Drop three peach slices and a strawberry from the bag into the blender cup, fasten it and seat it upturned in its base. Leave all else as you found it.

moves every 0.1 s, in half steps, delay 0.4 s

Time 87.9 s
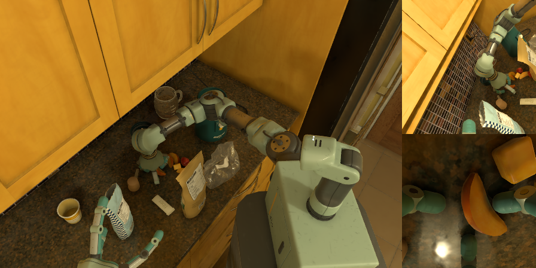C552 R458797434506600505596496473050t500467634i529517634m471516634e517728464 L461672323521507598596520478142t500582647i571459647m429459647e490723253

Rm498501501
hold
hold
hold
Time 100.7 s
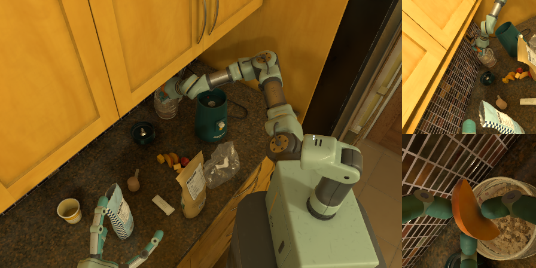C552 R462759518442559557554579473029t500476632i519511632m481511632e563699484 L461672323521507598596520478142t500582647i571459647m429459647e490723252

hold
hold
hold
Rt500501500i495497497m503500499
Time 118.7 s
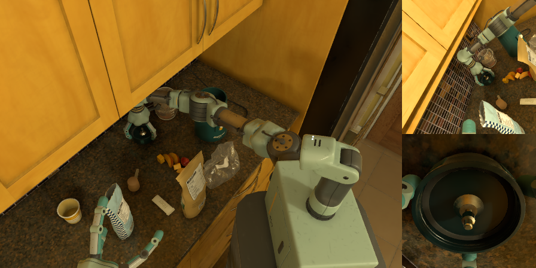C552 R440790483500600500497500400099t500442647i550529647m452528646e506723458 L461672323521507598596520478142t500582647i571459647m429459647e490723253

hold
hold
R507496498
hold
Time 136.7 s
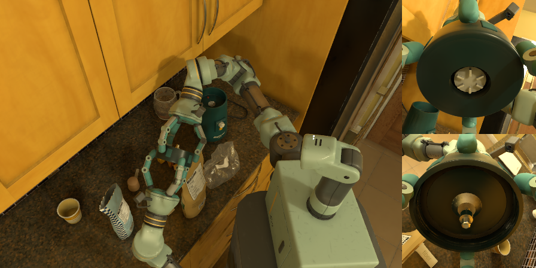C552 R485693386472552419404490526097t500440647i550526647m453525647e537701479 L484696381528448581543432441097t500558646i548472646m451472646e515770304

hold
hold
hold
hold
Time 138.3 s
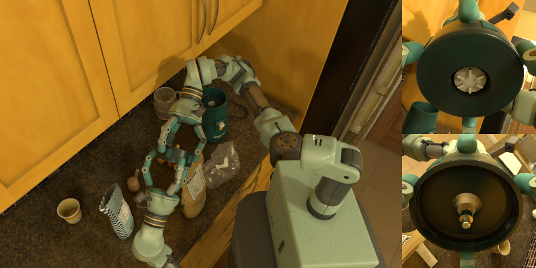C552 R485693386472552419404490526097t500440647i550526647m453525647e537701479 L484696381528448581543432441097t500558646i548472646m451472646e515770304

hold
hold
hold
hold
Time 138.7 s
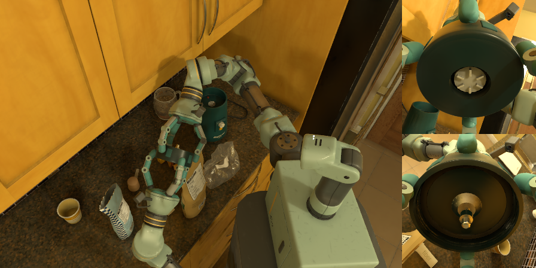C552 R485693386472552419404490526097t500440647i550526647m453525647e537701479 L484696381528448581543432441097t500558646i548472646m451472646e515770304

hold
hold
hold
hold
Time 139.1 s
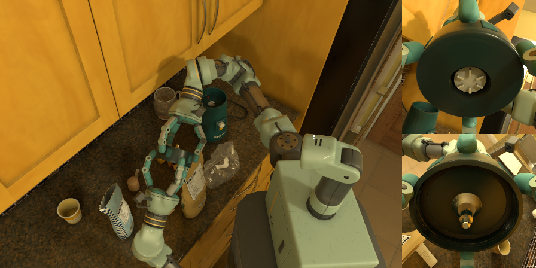C552 R485693386472552419404490526097t500440647i550526647m453525647e537701479 L484696381528448581543432441097t500558646i548472646m451472646e515770304

hold
hold
hold
hold
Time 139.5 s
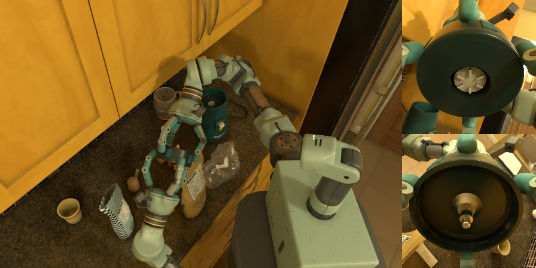C552 R485693386472552419404490526097t500440647i550526647m453525647e537701479 L484696381528448581543432441097t500558646i548472646m451472646e515770304

hold
hold
hold
hold
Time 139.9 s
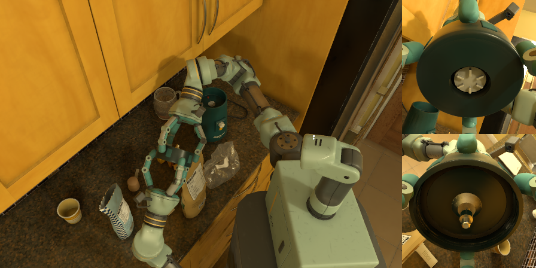C552 R485693386472552419404490526097t500440647i550526647m453525647e537701479 L484696381528448581543432441097t500558646i548472646m451472646e515770304

hold
hold
hold
hold
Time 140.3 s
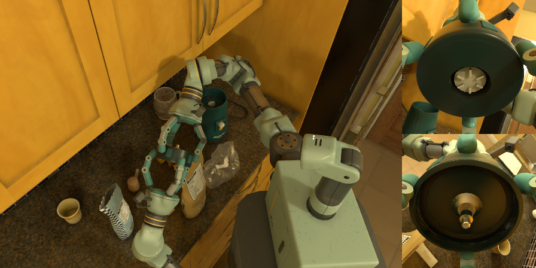C552 R485693386472552419404490526097t500440647i550526647m453525647e537701479 L484696381528448581543432441097t500558646i548472646m451472646e515770304

hold
hold
hold
hold
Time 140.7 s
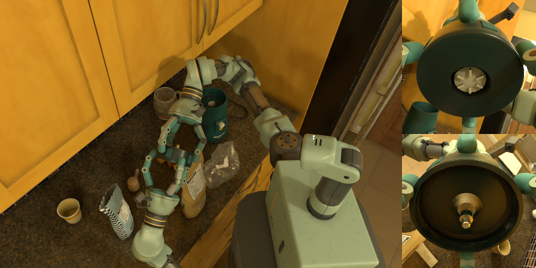C552 R485693386472552419404490526097t500440647i550526647m453525647e537701479 L484696381528448581543432441097t500558646i548472646m451472646e515770304

hold
hold
hold
hold
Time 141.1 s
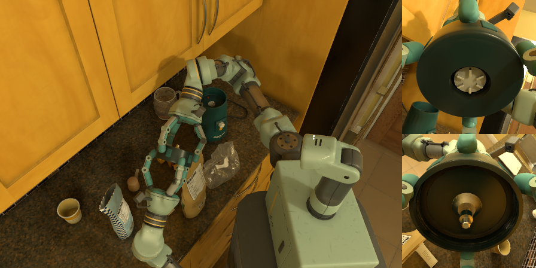C552 R485693386472552419404490526097t500440647i550526647m453525647e537701479 L484696381528448581543432441097t500558646i548472646m451472646e515770304

hold
hold
hold
hold
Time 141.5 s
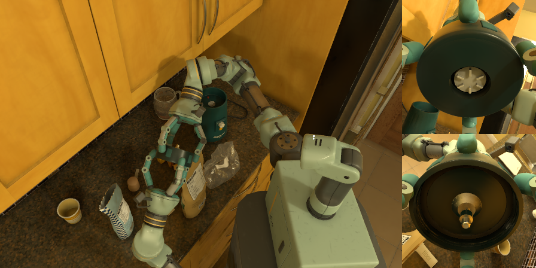C552 R485693386472552419404490526097t500440647i550526647m453525647e537701479 L484696381528448581543432441097t500558646i548472646m451472646e515770304

hold
hold
hold
hold
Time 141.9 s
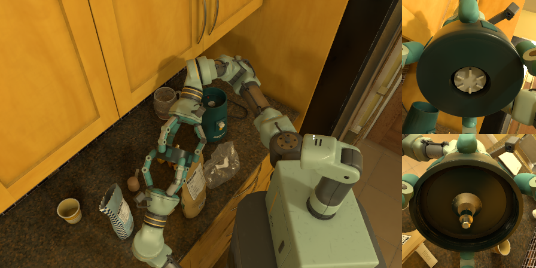C552 R485693386472552419404490526097t500440647i550526647m453525647e537701479 L484696381528448581543432441097t500558646i548472646m451472646e515770304

Li462520490m539521490
hold
hold
hold
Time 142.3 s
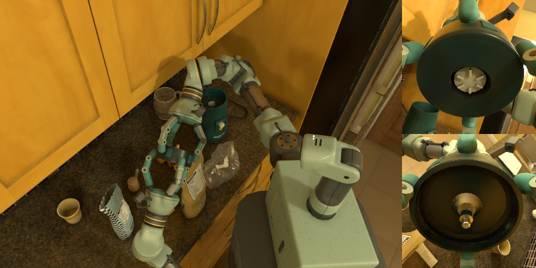C552 R485693386472552419404490526097t500440647i550526647m453525647e537701479 L484696381528448581543432441097t500558646i548472646m451472646e515770304

hold
hold
hold
hold
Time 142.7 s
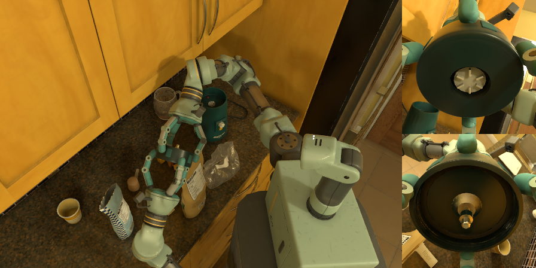C552 R485693386472552419404490526097t500440647i550526647m453525647e537701479 L484696381528448581543432441097t500557646i548472646m451472646e515770304

Rt500518500i484487499m517487498
Rt500505500i495496500m505496500
Rt500499500i501500500m499500500 L503496497
Rt500498500i502501500m498501500
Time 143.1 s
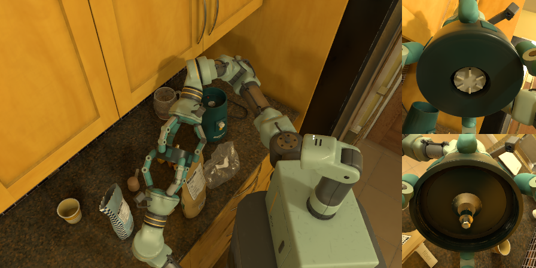C552 R485693386472552419404490526097t500440647i550526647m453525647e537701479 L484696381528448581543432441097t500557646i548472646m451472646e515770304

Rt500497500i503502500m497501500
Rt500497500i503502500m496502500
Rt500490500i510507500m488508500
Rt500484500i516511500m482512500
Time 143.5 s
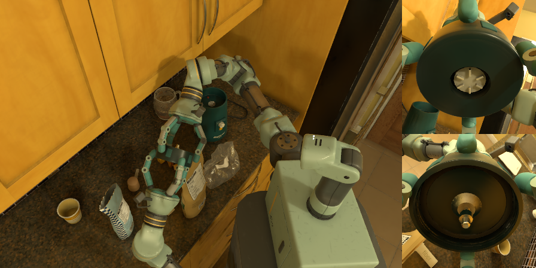C552 R485693386472552419404490526101t500438646i552527647m451526647e537701479 L484696381528448581543432441097t500557646i548472646m451472646e515770304

Ri515510500m483512500
Rt500493500
Rt500495500i502502500
Rt500498500i500501500m500501500
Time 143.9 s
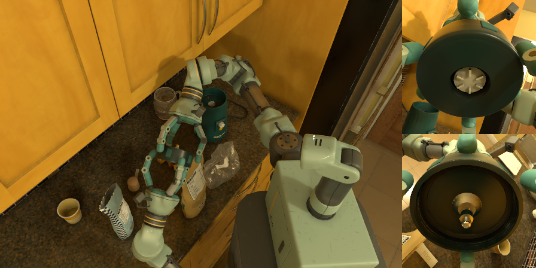C552 R485693386472552419404490526119t500430647i559532647m443531647e537701479 L484696381528448581543432441097t500557646i548472646m451472646e515770304

hold
Rt500501500
hold
R503496497 L504496499
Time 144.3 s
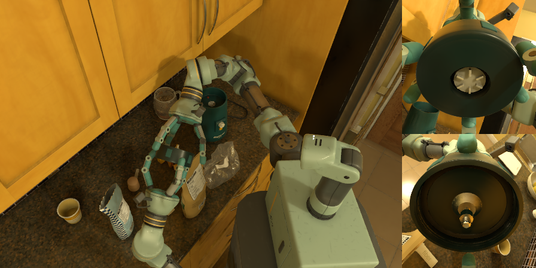C552 R485693386472552419404490526142t500418647i571540647m429541647e537701479 L484696381528448581543432441097t500557646i548472646m451472646e515770304

L504494499
R503494497
R504494501 L502498492
R509488513 L496512474501502498500
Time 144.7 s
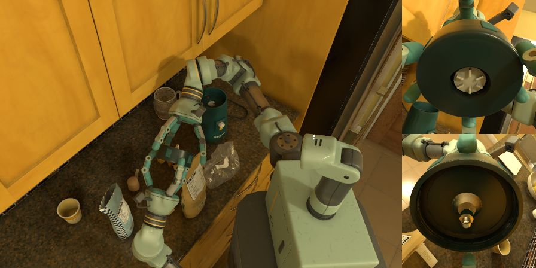C552 R485693386472552419404490526142t500418647i571541647m429541647e537701479 L484696381528448581543432441097t500557646i548472646m451472646e515770304

R512482526 L491524456495502495500
R517474539500502500500 L488526449484506483500
R517474546502504501500 L494520453471510470500
R515482555504508501500 L498510458461512459500
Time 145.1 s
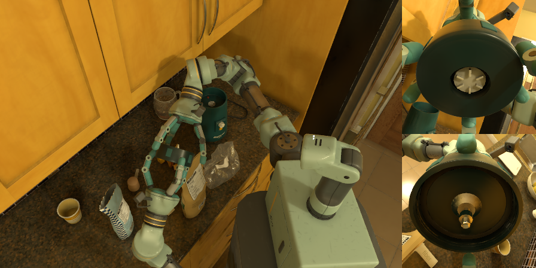C552 R485692387473552419404490526142t500418647i571541647m429541647e537701479 L484696381528448581543432441097t500557646i548472646m451472646e515770304

R513494563506514502500 L501506465455514451500
R508510574508522502500 L500502467451514448500
R504524580512528503500 L502502469450514448500
R501532585514532504500 L500498467450512446500
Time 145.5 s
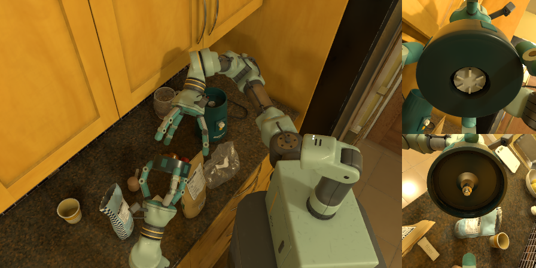C552 R487689393471552420404490527142t500418647i571541647m429541647e542700481 L482700374526453585534422447097t500557646i548472646m451472646e514771297

R499538584515534504500 L501496463452510444500e459452434
R498538586514534504500 L503490457453506442500e463450435
R498540586514536504500 L504486453453502440500
R498540586514536504500 L505480450456494439500
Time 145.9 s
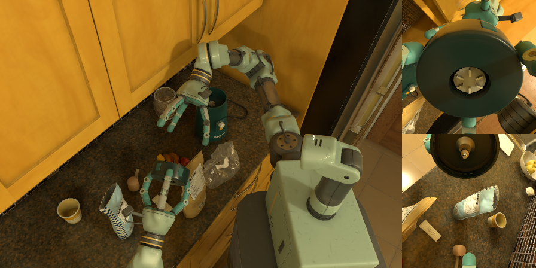C552 R488691405462555426408487538142t500418647i571541647m429541647e555698483 L482701369522471593507405469097t500557646i548472646m451472646e509768284

R501544585514536502500 L504476445458488438500
R500548581515536498500 L507470442460482438500
R500552579514536495500 L506464437464478439500
R499556576512538493500e546490491 L508460436466472441500
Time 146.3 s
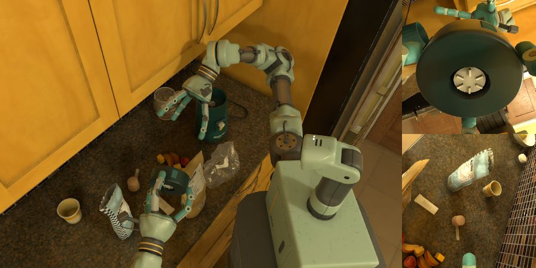C552 R487698419448559439417482553142t500418647i571541647m429541647e572694484 L481701363519490598476403495097t500557646i548472646m451471646e503760273

R497560574513538491500 L509456434468468442500
R498564570511538488500 L509454432469466444500m538523490
R499568568512538487500 L509454432469466444500e480406443
R497570565510538486500 L509454434468466446500
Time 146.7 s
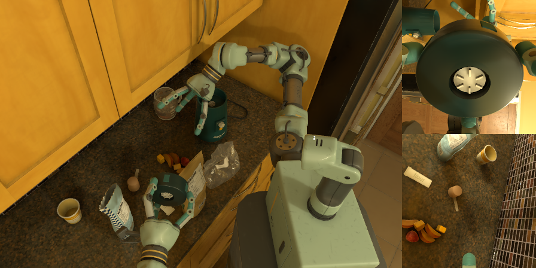C552 R486706433438564455429479567142t500418647i571541647m429541647e585691482 L481697354509508599445418512097t500557646i548472646m451471646e499750261

R497570567508538486500 L508456436468464446500
R490566570507540489500 L507458442470462449500
R485560575505540495500 L504464445472458449500
R477552579503538503500 L504472452473456452500
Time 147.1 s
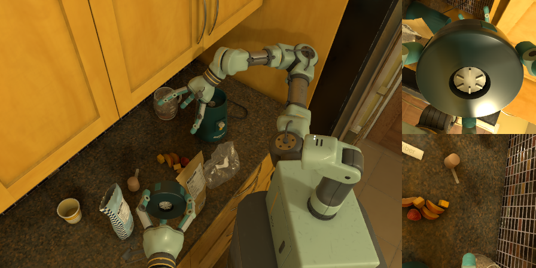C552 R486717445435570472443479579142t500418647i571541647m429541647e590689481 L482691344496525597421441512097t500557646i548472646m451472646e495737251

R470542583504538509500 L502480459475452452500
R464534584502536515500e488520507 L500490467477450455500
R461528585501534519500 L498498475480448458500
R459526585501534521500 L496506484481444462500
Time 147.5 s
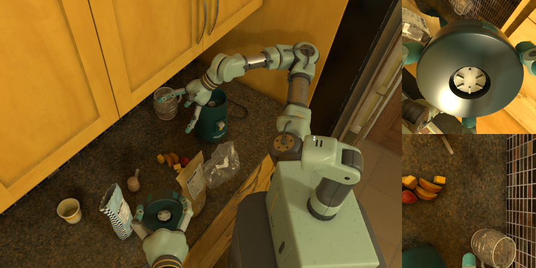C552 R483728457434575488460479589142t500418647i571541647m429541647e591687480 L482686335486544589406467502097t500557646i548472646m451472646e493720243

R463530586502536517500 L496514493482442466500
R468534585503536513500 L494522500483440469500
R472540586504538507500 L492528506485438471500
R476546585503538503500 L490534514486438476500e483450541
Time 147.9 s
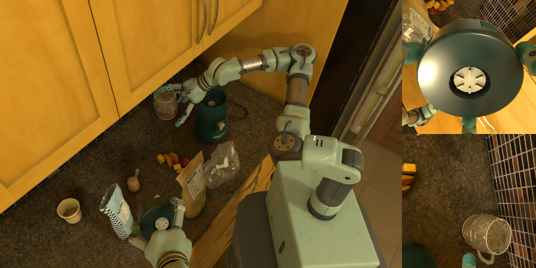C552 R478734472428569503480476595142t500418647i571541647m429541647e590689481 L481685330476559577403490478097t500557646i548472646m451472646e493705240

R480550584504540499500 L489536518485436478500
R483552582503540497500 L489538520485436478500
R483554580503540497500 L489540520485436478500
R483554580503540497500 L489540520487438478500
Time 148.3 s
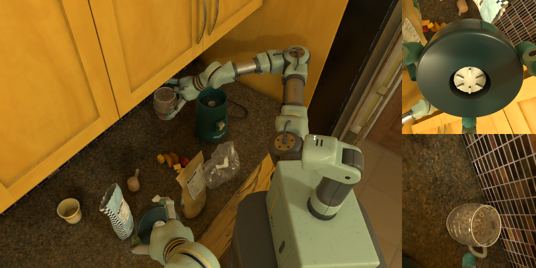C552 R472740486426564518501474597142t500418647i571541647m429541647e586692482 L479690330465571561415502448097t500557646i548472646m451472646e492695242

R484554578503538495500 L489540520487438480500
R484548577503536495500 L489538520487438480500e490450563
R486544569503534495500 L489536518487440480500e494448564
R489536557503528497500 L490532516488448482500e496454555
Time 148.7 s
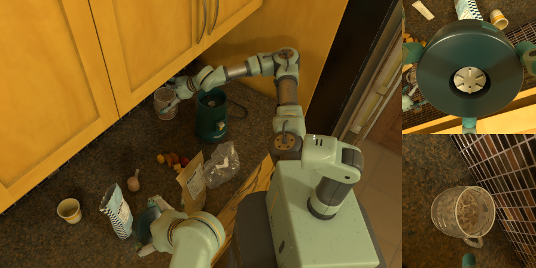C552 R469749500432565534521473594142t500418647i571541647m429541647e579695484 L477697333457581540438506421097t500557646i548472646m451472646e490687250

R493526544502522499500 L493524511491458487500e499462543
R497514526 L497514505494474492500e500476525
hold
hold
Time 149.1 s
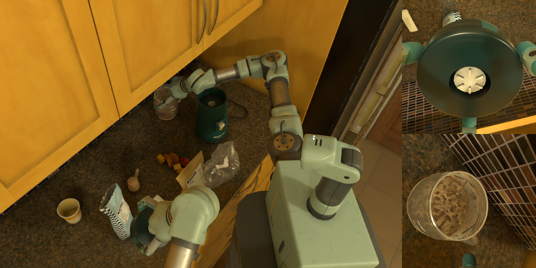C552 R467758513442567547538471588142t500418647i571541647m429541647e570699484 L474703335456588519469505405097t500557646i548472646m451472646e488679259

hold
Li462521490m539521490
hold
hold
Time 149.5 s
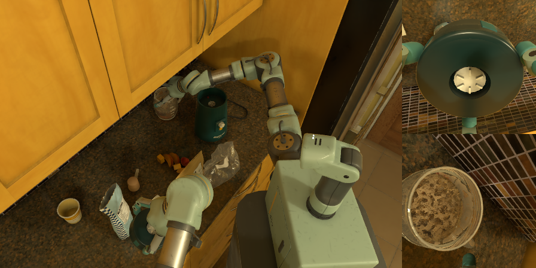C552 R466761518446566552544470584142t500418647i571541647m429541647e565700484 L473706337459591509483502401097t500557646i548472646m451472646e488674265

hold
R502496499 L502498499
L504498499
hold
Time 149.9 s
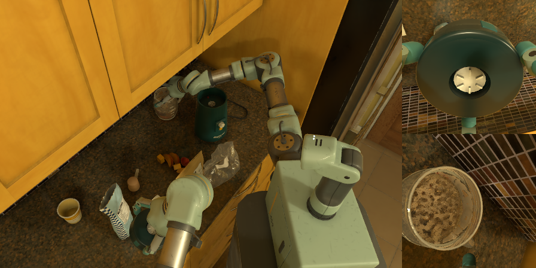C552 R466761518446566552545470584142t500418647i571541647m429541647e565701484 L473706336459591509483502401097t500557646i549472646m451472646e488674265

hold
hold
hold
hold
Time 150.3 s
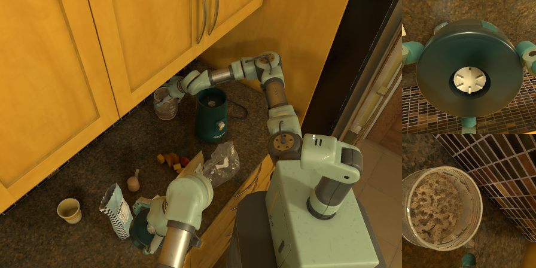C552 R466761518446566552544470584142t500418647i571541647m429541647e565701484 L473706337459591509483502401097t500557646i549472646m451472646e488674265

hold
hold
hold
hold
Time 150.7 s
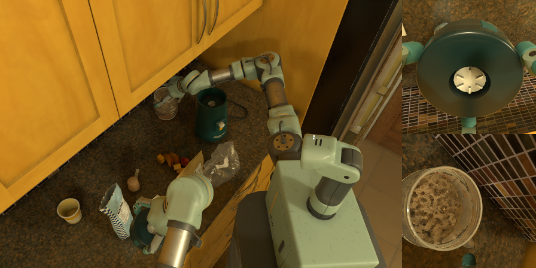C552 R466761518446566552544470584142t500418647i571541647m429541647e565701484 L473707337459591509483502401097t500557646i549472646m451472646e488674265

hold
hold
hold
hold
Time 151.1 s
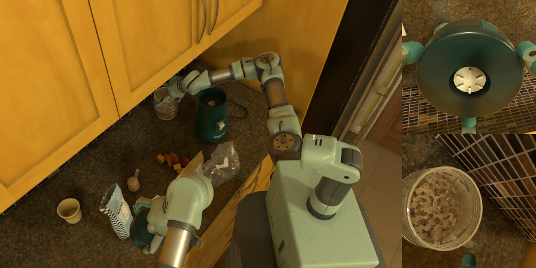C552 R466761518446566552544470584142t500418647i571541647m429541647e565701484 L473707337459591509483502401097t500557646i549472646m451472646e488674265

hold
hold
Lm538523490
hold
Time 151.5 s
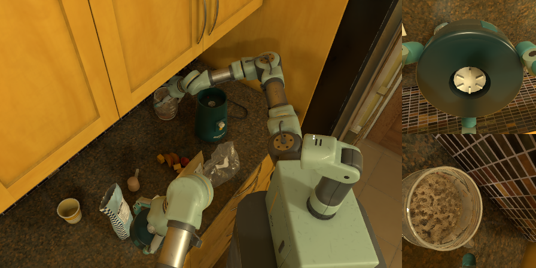C552 R466761518446566552544470584142t500418647i571541647m429541647e565701484 L473707337459591509483502401097t500557646i549472646m451472646e488674265

hold
hold
hold
hold
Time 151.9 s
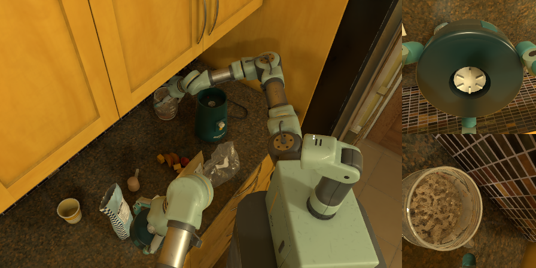C552 R466761518446566552544470584142t500418647i571541647m429541647e565701484 L473706337459591509483502401097t500557646i548472646m451472646e488674265

hold
hold
hold
hold
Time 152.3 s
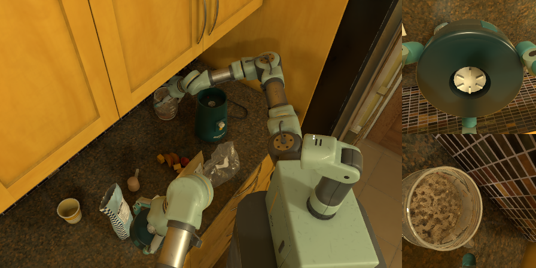C552 R466761518446566552544470584142t500418647i571541647m429541647e565701484 L473707337459591509483502401097t500557646i548472646m451472646e488674265

hold
hold
hold
hold
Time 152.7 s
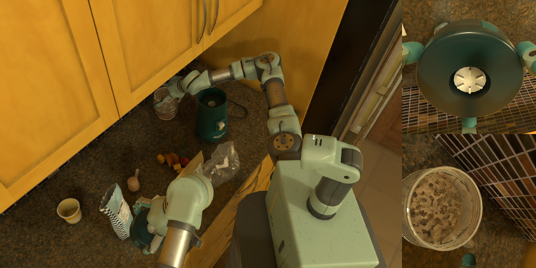C552 R466761518446566552544470584142t500418647i571541647m429541647e565701484 L473707337459591509483502401097t500557646i548472646m451472646e488674265

hold
hold
hold
hold
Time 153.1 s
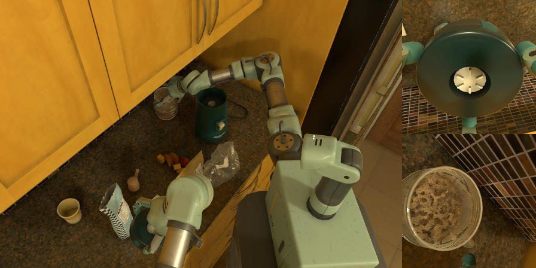C552 R466761518446566552544470584142t500418647i571541647m429541647e565701484 L473707337459591509483502401097t500557646i548472646m451472646e488674265

hold
hold
R501504496492508498500
R499514496485514496500
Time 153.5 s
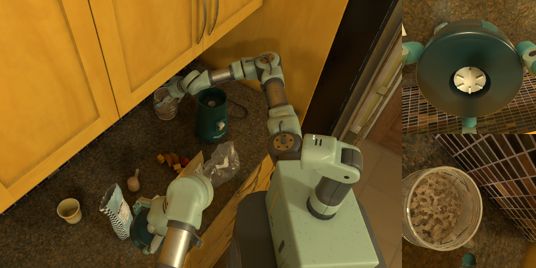C552 R466761518446566552544470584142t500418647i571541647m429541647e565701484 L473707337459591509483502401097t500557646i548472646m451472646e488674265

R497524495473524493500
R497532495465528491500
R497536497459532489500
R497538495457534489500
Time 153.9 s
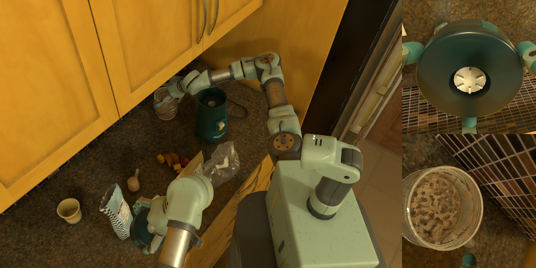C552 R466761518448568552546471584142t500418647i571541647m429541647e565701484 L473706337459591509483502401097t500557646i548472646m451472646e488674265

R497536495457534489500
R497534495457534489500
R499530498455534490500
R499528498455534490500
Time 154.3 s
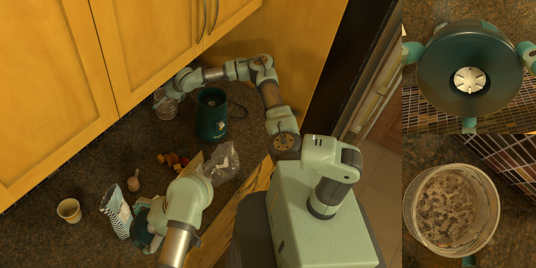C552 R465767518458579545557484580142t500418647i571541647m429541647e559703484 L473707337459591509483502401097t500557646i548472646m451472646e488674265

R499524498457534491500
R497522495459532489500
R499516496465528491500
R501512496473522493500
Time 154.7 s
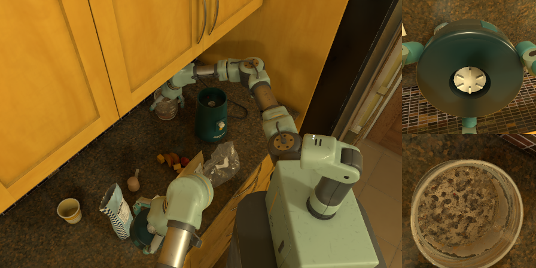C552 R465774517471590531571499570142t500418647i571541647m429541647e551705483 L473707337459591509483502401097t500557646i548472646m451472646e488674265

R503506497485514496500
R502502499
hold
hold
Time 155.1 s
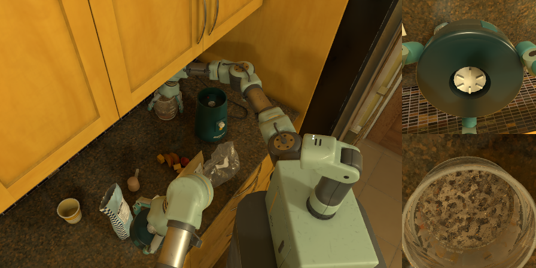C552 R465778517479597515583509556142t500418647i571541647m429541647e542708481 L473707337459591509483502401097t500557646i548472646m451472646e488674265

R503496497500500500500
hold
Lt499470497m539521490
hold
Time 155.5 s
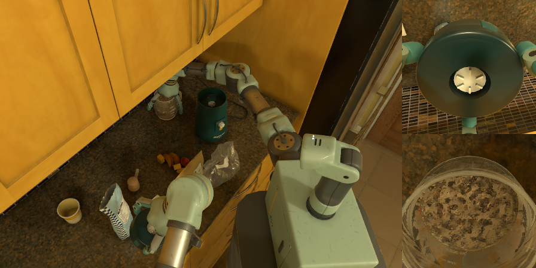C552 R464779516481598511585511551142t500418647i571541647m429541647e539709480 L473706337459591509483502401097t500557646i548472646m451472646e488674265

hold
Rt500505500i496498500m504497500
R504496499
Rt500505500i496498500
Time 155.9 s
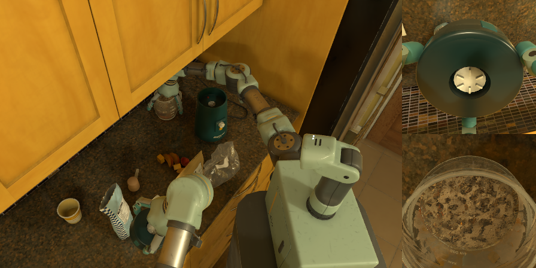C552 R464779516481598511585511551142t500418647i571541647m429541647e539709480 L473706337459591509483502401097t500557647i549472646m451472646e488674265

Rt500503500i497498500m503499500
Rt500503500i497498500m503499500
Rt500503500i497498500m503499500
Rt500503499i497498499m502498499
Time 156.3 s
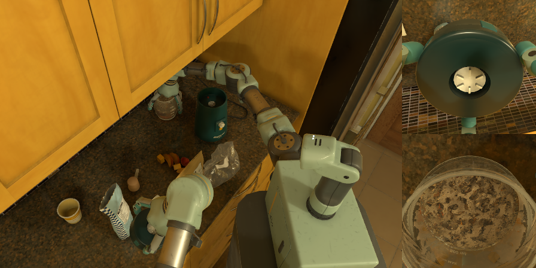C552 R464779516481598511585511552139t500423647i567539647m433538647e539709480 L473706337459591509483502401097t500557647i549472646m451471646e488674265

Ri497498499m502498499
Rt500503500i497498500m503498500
Rt500503500i495498500m504498500
Rt500504500i495498500m504498500
